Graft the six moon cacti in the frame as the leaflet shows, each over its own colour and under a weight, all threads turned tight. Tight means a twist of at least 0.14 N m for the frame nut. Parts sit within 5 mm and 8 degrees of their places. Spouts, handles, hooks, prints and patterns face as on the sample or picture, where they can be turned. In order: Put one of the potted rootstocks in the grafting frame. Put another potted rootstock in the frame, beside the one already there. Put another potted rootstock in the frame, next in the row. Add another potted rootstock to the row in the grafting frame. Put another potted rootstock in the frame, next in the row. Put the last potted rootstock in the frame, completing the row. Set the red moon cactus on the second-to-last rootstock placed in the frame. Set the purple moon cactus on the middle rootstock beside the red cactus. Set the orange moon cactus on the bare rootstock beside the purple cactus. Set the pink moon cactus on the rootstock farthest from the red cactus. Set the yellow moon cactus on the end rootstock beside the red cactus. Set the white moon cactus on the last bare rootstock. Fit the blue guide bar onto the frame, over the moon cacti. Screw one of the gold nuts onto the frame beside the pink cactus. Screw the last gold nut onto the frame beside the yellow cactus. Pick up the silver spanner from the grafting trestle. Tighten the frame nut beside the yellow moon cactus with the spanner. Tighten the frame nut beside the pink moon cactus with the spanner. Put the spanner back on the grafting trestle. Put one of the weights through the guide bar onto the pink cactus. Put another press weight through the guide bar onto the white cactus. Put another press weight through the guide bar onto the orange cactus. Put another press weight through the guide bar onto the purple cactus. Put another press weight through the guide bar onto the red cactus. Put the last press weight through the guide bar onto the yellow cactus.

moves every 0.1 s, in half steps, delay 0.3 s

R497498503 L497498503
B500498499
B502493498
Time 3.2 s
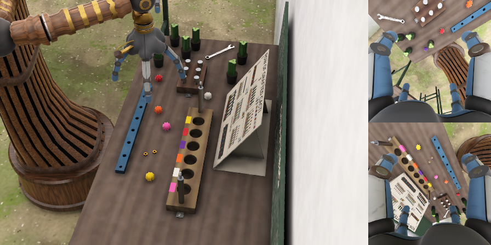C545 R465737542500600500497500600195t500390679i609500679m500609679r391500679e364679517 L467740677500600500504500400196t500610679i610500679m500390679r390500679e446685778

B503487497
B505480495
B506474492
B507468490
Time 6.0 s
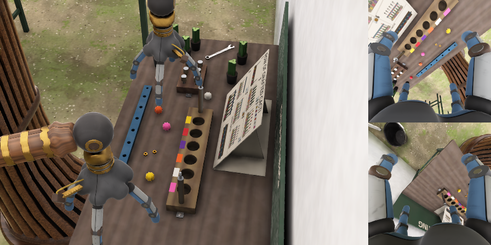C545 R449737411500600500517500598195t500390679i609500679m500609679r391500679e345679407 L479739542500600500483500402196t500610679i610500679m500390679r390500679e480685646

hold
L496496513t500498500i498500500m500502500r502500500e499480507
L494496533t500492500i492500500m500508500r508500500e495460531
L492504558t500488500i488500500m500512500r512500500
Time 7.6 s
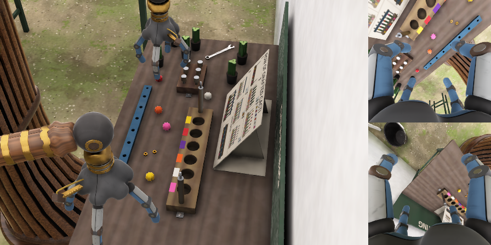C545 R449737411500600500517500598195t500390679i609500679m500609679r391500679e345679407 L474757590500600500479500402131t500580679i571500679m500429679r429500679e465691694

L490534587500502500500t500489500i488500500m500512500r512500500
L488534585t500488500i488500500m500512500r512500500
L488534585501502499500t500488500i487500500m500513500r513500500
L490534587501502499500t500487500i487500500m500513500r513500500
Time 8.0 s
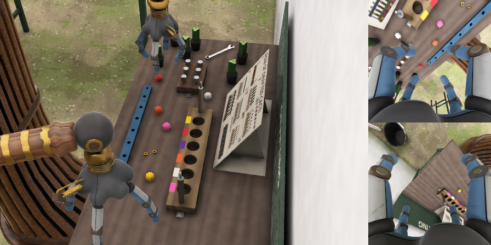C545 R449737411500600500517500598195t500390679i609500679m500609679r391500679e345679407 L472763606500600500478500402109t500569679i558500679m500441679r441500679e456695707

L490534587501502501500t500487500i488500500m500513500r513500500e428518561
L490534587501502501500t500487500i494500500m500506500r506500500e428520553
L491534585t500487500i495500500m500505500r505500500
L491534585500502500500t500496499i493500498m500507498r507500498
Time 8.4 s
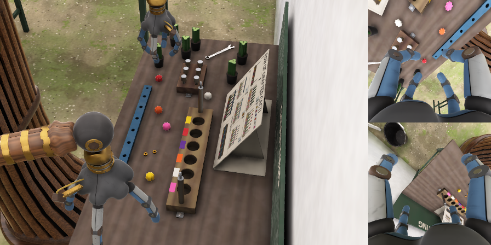C545 R449737411500600500517500598195t500390679i609500679m500609679r391500679e345679407 L470771625500600500476500403077t500553679i543500679m500456679r457500679e440698722

L488534585t500488494i479500491m500521491r521500491
L488534585501502499500t500496500i500500499m500500499r500500499
L491534585501502499500t500491498i492500497m500508497r508500497
L491534585t500505503i511500505m500489505r489500505e426506529
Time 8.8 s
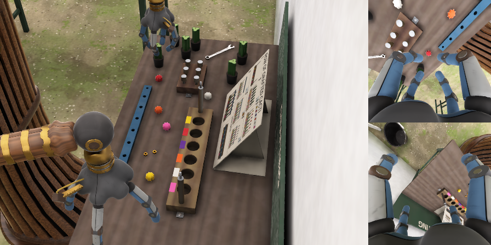C545 R449737411500600500517500598195t500390679i609500679m500609679r391500679e345679407 L468779643500600500475500403056t500541679i535500678m500465678r465500678e423701734

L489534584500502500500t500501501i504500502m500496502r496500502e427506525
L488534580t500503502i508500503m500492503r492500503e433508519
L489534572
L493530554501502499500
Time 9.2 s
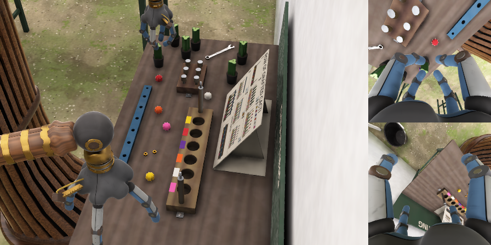C545 R449737411500600500517500598195t500390679i609500679m500609679r391500679e345679407 L466787662500600500473500404047t500536678i531500677m500469677r469500677e405702742

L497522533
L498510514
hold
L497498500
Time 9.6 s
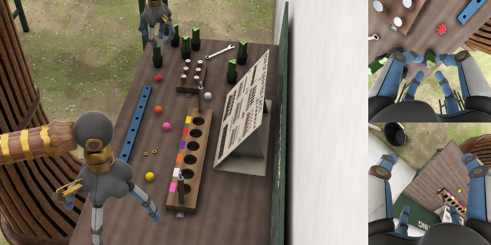C545 R449736411500600500517500598195t500390679i609500679m500609679r391500679e346679407 L465794675500600500472500404053t500537679i536500679m500464679r464500679e391704746

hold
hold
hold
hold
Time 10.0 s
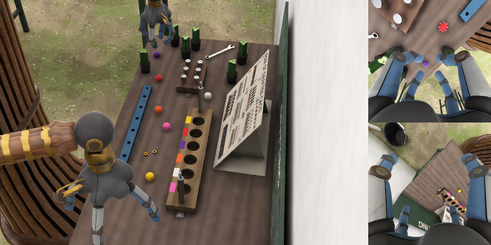C545 R449737411500600500517500598195t500390679i609500679m500609679r391500679e346679407 L465795676500600500472500404053t500537679i536500679m500464679r464500679e390704746

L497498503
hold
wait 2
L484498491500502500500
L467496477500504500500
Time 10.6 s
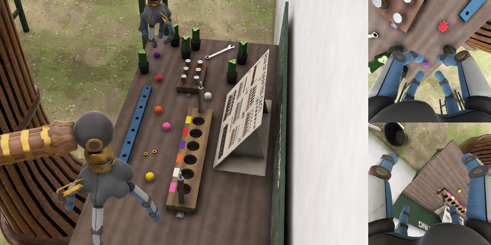C545 R449737411500600500517500598195t500390679i609500679m500609679r391500679e346679407 L464795676500600500472500404053t500537679i536500679m500464679r464500679e389703746

L445494462500508500500
L431494451500512500500e490508502
L438500458500510500500
L457508473499506501500
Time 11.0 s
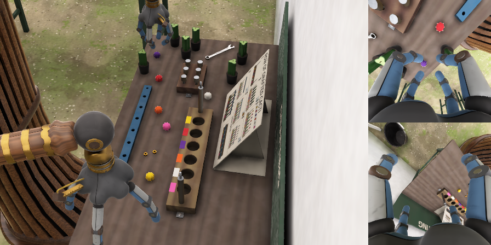C545 R449737411500600500517500598195t500390679i609500679m500609679r391500679e346679407 L461794674500600500470500405054t500537679i536500679m500464679r464500679e389703747

L478506488
hold
hold
hold
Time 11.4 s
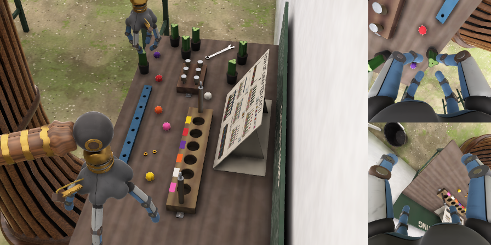C545 R449737411500600500517500598195t500390679i609500679m500609679r391500679e346679407 L448795665501600500463500407054t500537679i536500679m500464679r464500679e386705747

L494512506
L492526509
L495542509
L496552504
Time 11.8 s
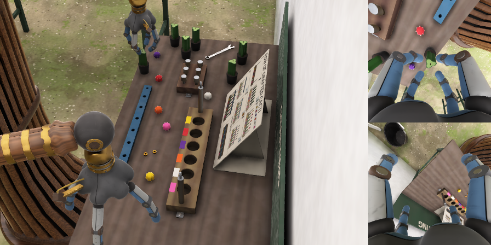C545 R449737411500600500517500598195t500390679i609500679m500609679r391500679e346679407 L448795665500600500463500407054t500537679i536500679m500464679r464500679e386706747

L499546501
L499532501e503522494
L499516501e501516496
Le503506497
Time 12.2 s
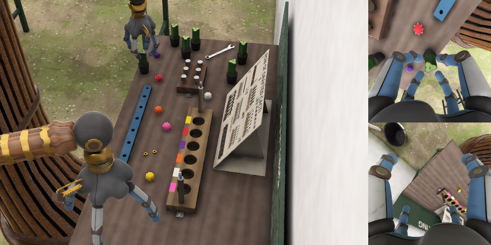C545 R449737411500600500517500598195t500390679i609500679m500609679r391500679e346679407 L447804666500600500464500407054t500537679i536500679m500464679r464500679e385709746

L497498500
Lt500495500i495500500m500505500r505500500
hold
Lt500495500i495500500m500505500r505500500
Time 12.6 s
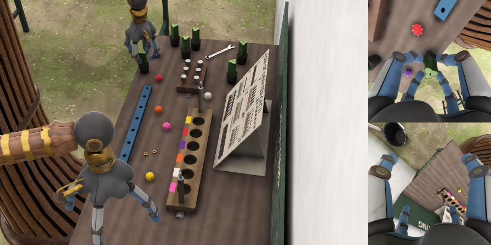C545 R449736411500600500517500598195t500390679i609500679m500609679r391500679e346679407 L447808666500600500463500407054t500537679i536500679m500464679r464500679e385712746

Lt500495500i495500500m500505500r505500500
Lt500495500i495500500m500505500r505500500
Lt500495500i495500500m500505500r505500500
Lt500495500i495500500m500505500r505500500
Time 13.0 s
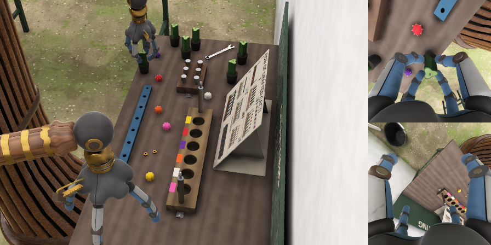C545 R449737411500600500517500598195t500390679i609500679m500609679r391500679e346679407 L447808666500600500463500407044t500532679i532500679m500468679r468500679e385712746

Lt500495500i495500500m500505500r505500500
Lt500495500i494500500m500506500r505500500
Lt500499500i499500500m500501500r506500500
Lt500497498i495500497m500505497r504500498
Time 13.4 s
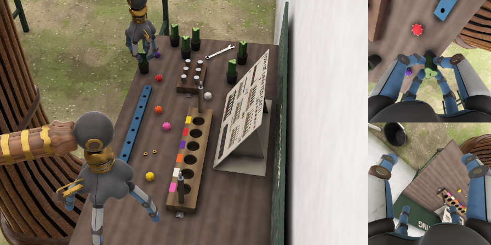C545 R449737411500600500517500598195t500390679i609500679m500609679r391500679e346679407 L447808666500600500463500407033t500526679i527500679m500473679r474500679e385712746

Lt500494496i491500495m500509495r508500495
Lt500495497i493500496m500507496r505500496
Lt500496498i494500497m500506497
hold
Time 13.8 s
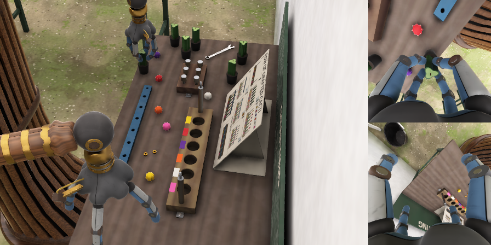C545 R449737411500600500517500598195t500390679i609500679m500609679r391500679e346679407 L447808666500600500463500407030t500524680i525500680m500475680r477500680e385712746

hold
L500482494500498500500
L504466482500496500500
L512464453501492499500
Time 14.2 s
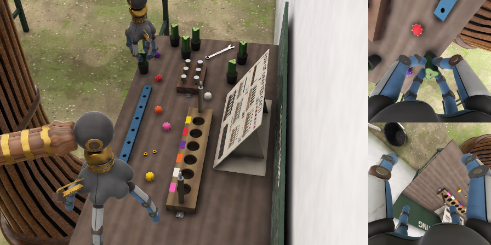C545 R449737411500600500517500598195t500390679i609500679m500609679r391500679e346679407 L447808666500600500463500407028t500523679i524500679m500476679r476500679e385712746

L518470426500488500500e583532471
L523480406500486500500t500495498i493500497m500507497r507500497e601546461
L524488399500484500500i492500497m500508497e609550449
L524490399500484500500r508500497e609550441
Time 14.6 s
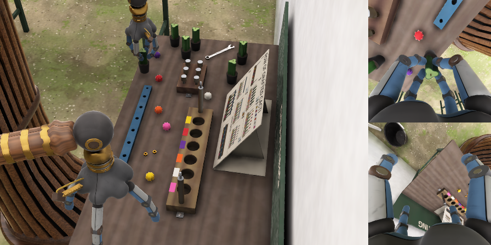C545 R449736411500600500517500598195t500390679i609500679m500609679r391500679e346679407 L449802658500600500468500405028t500523679i524500679m500476679r476500679e390712745

L524490399500484500500e606546435
L524492399499484499500t500494497i492500496m500508496e601544425
L524494399499484499500e596540420
L524494399499484499500e590538414
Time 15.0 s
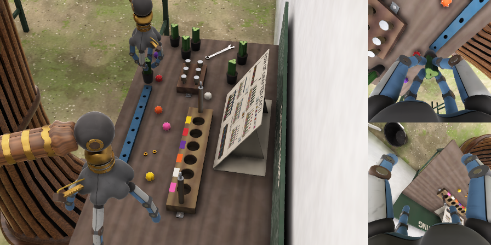C545 R449737411500600500517500598195t500390679i609500679m500609679r391500679e346679407 L455799636500600501480500402028t500523679i524500679m500476679r477500679e413722734

L524494399499484499500e584532409
L524494399499484499500e578528406
L524492399499482499500e572524403
L523494400499482499500e565520402
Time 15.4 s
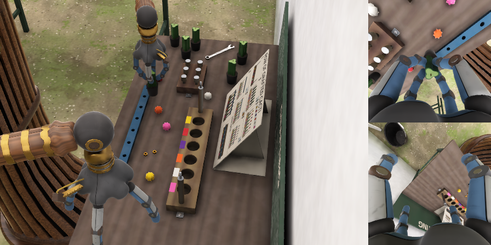C545 R449737411500600500517500598195t500390679i609500679m500609679r391500679e346679407 L461798614500600500492500400028t500523679i524500679m500476679r477500679e434731717

L523494400499484499500e570492403
L523494400499484499500e571470405
L526494400499484499500
L526494400499484499500
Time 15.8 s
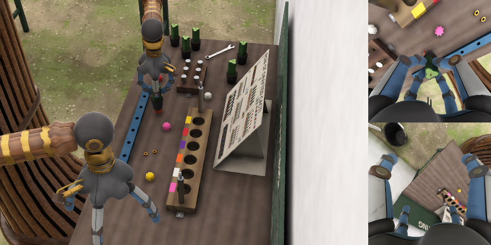C545 R449737411500600500517500598195t500390679i609500679m500609679r391500679e345679407 L467797591499600501506501400028t500523679i524500679m500476679r477500679e451736696

L526494400497484497500
L524494402497484497500
L524494402499484499500e524502399
L526494400499484499500
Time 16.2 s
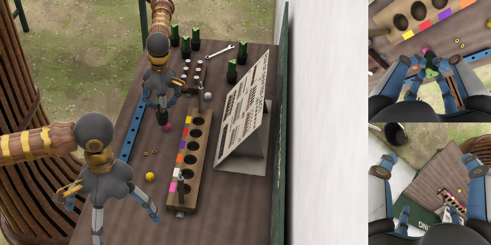C545 R449737411500600500517500598195t500390679i609500679m500609679r391500679e345679407 L474796565499600501520501402028t500523679i524500679m500476679r477500679e466732668

L526494400497484497500
L527494402497484497500
L527494402497484497500
L526492400497484497500
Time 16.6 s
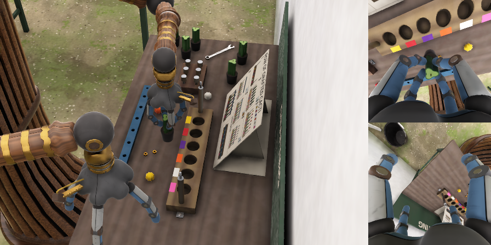C545 R449737411500600500517500598195t500390679i609500679m500609679r391500679e345679407 L478795545499600501531501405028t500523679i524500679m500476679r477500679e470732651

L526492400497484497500e496486394
L527492402499484499500e490484391
L527494402499484499500e484478391
L529496403498484496500e479476392
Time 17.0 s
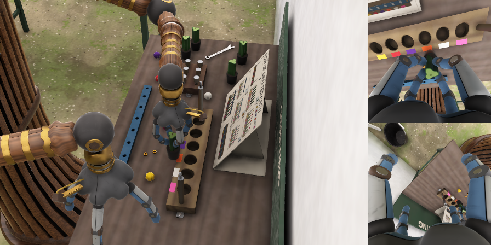C545 R449737411500600500517500598195t500390679i609500679m500609679r391500679e345679407 L484794522499600501542501409028t500523679i524500679m500476679r477500679e472729629

L527498407497484494500
L521502432497488497500
L516502457497492497500i493501497r508501496
L509502481
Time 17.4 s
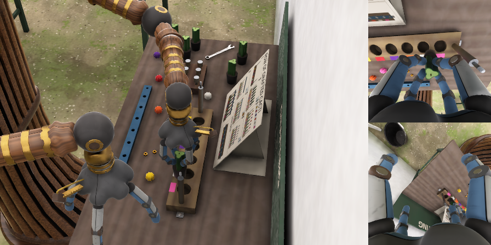C545 R449737411500600500517500598195t500390679i609500679m500609679r391500679e345679407 L490794500499600502553502415028t500523679i524500679m500476679r477500679e469724604

hold
hold
hold
L500496503499500499500
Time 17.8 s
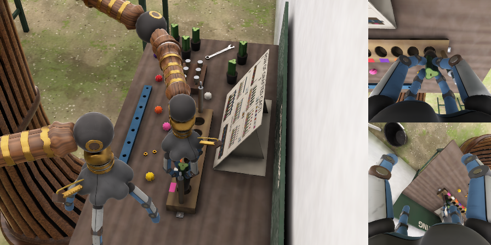C545 R449737411500600500517500598195t500390679i609500679m500609679r391500679e345679407 L492795491500600501558501418028t500523679i524500679m500476679r477500679e465721592

hold
L499506504
L499524507
L497536509
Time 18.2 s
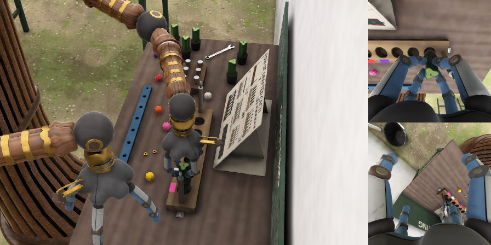C545 R449737411500600500517500598195t500390679i609500679m500609679r391500679e345679407 L493795491500600500558500418028t500523679i524500679m500476679r477500679e465722592

L499540507
L499534504
L497526503
L499514501
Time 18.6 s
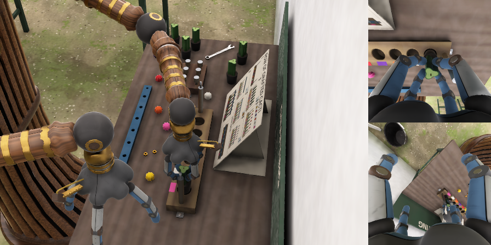C545 R449737411500600500517500598195t500390679i609500679m500609679r391500679e345679407 L493803492500600500558500418028t500523679i524500679m500476679r477500679e464725593

L499504501
hold
L499500504
hold
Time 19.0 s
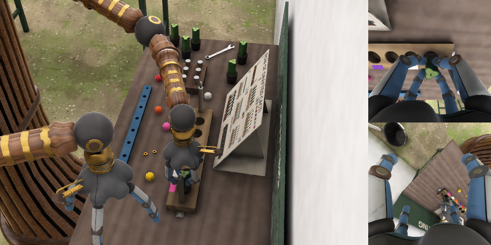C545 R449737411500600500517500598195t500390679i609500679m500609679r391500679e345679407 L493807492500600500558500418028t500523679i524500679m500476679r477500679e464726592

Lt500497499i496500498m500504499r504500498
Lt500501500i500500501m500501500r501500500
Li501500500m500499500r499500500
Lt500502500i502500500m500498500r498500500
Lt500502499i502500499m500498499
Lt500503500i503500500m500497500r497500500
Lt500508500i508500500m500492500r492500500
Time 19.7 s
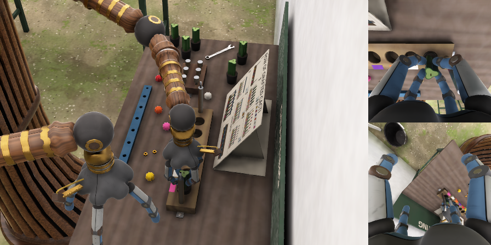C545 R449737411500600500517500598195t500390679i609500679m500609679r391500679e345679407 L493807492500600500558500418030t500525679i525500680m500475679r476500679e464726592

Lm500493500r492500500
hold
hold
hold
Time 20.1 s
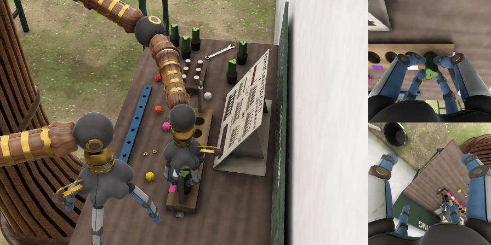C545 R449737411500600500517500598195t500390679i609500679m500609679r391500679e345679407 L493807492500600500558500418038t500529679i529500679m500471679r472500679e464727592

hold
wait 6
L499478504t500503500i503500500m500497500r497500500
L497456506
L498434517
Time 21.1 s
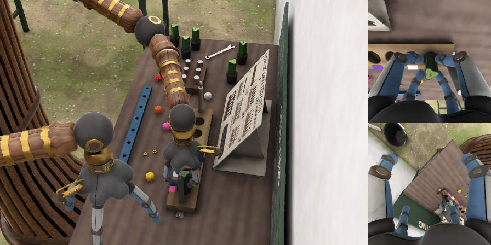C545 R449737411500600500517500598195t500390679i609500679m500609679r391500679e345679407 L493807492500600500558500418048t500533679i534500679m500466679r466500679e464727592

L494430536t500501500
L495448567
L494474594e523516586
L496490609500502503500e518526597
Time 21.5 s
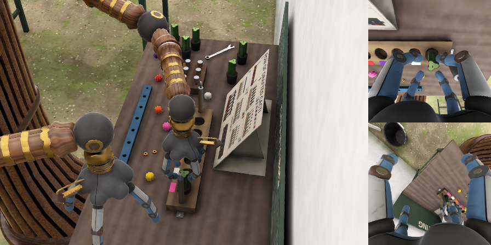C545 R449737411500600500517500598195t500390679i609500679m500609679r391500679e345679407 L493797494501600500558499418053t500536679i537500679m500464679r464500679e466723595

L494496613e512526600
L492498613
L492500613
L494498613
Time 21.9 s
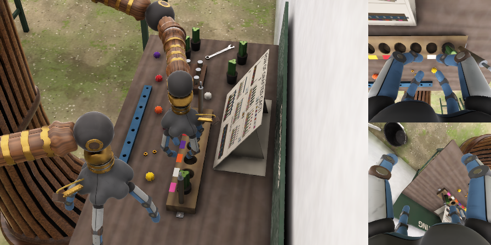C545 R449737411500600500517500598195t500390679i609500679m500609679r391500679e345679407 L492791514501600499557499418053t500536679i537500679m500464679r463500679e472725615

L494500613503502503500
L493500615
L493500615e481516595
L494498613e476516595
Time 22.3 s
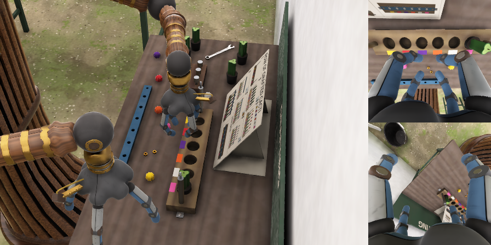C545 R449737411500600500517500598195t500390679i609500679m500609679r391500679e345679407 L491791538501600499557499418053t500536679i537500679m500464679r463500679e472729639

L493498612501502501500e473510595
L492498613e477484600
L493500615e477464602
L494500613
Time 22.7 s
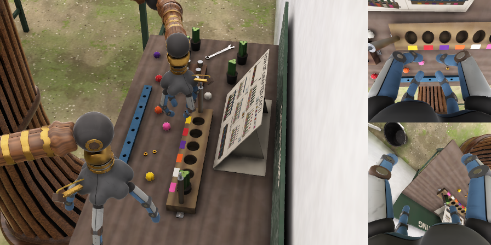C545 R449737411500600500517500598195t500390679i609500679m500609679r391500679e345679407 L490790563501600499556499417053t500537679i537500679m500464679r463500679e468733662

L494500613
L494500613501502501500
L493500612
L493502612e440496581
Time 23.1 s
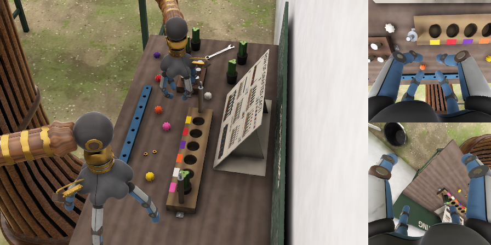C545 R449737411500600500517500598195t500390679i609500679m500609679r391500679e345679407 L488791587501600499555499417053t500537679i537500679m500464679r463500679e461728685

L493502612e434498578
L493502612e434490575
L493502612e433488571
L494500610501502501500e430488565
